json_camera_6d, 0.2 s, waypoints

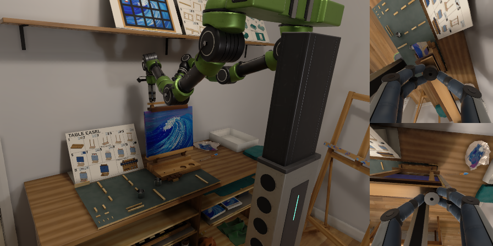R -23 -172 1619, 3 98 18, 68 -15 72, 22, tips 0 -21 145, 12 19 147, -12 18 146. L -194 -143 1490, 3 98 19, -13 -18 98, 17, tips 0 18 144, 12 -20 146, -12 -14 144. Base. Camera 773, 6 -95 -29
{"right": {"position": [-0.023, -0.172, 1.619], "rotation": [-0.734, -0.106, 0.671, 0.679, -0.153, 0.718], "gripper": 0.022, "thumb": [0.000, -0.021, 0.145], "index": [0.012, 0.019, 0.147], "middle": [-0.012, 0.018, 0.146]}, "left": {"position": [-0.194, -0.143, 1.490], "rotation": [-0.991, 0.049, -0.121, -0.128, -0.180, 0.975], "gripper": 0.017, "thumb": [0.000, 0.018, 0.144], "index": [0.012, -0.020, 0.146], "middle": [-0.012, -0.014, 0.144]}, "base": [0.000, 0.000, 0.000]}

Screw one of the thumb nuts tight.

{"right": {"position": [-0.023, -0.171, 1.619], "rotation": [-0.336, -0.163, 0.928, 0.941, -0.092, 0.325], "gripper": 0.004, "thumb": [0.000, 0.000, 0.136], "index": [0.012, 0.003, 0.140], "middle": [-0.012, 0.003, 0.140]}, "left": {"position": [-0.194, -0.144, 1.489], "rotation": [-0.940, -0.041, 0.338, 0.339, -0.179, 0.923], "gripper": 0.002, "thumb": [0.000, 0.002, 0.138], "index": [0.012, -0.003, 0.140], "middle": [-0.012, -0.005, 0.142]}, "base": [0.000, 0.000, 0.000]}
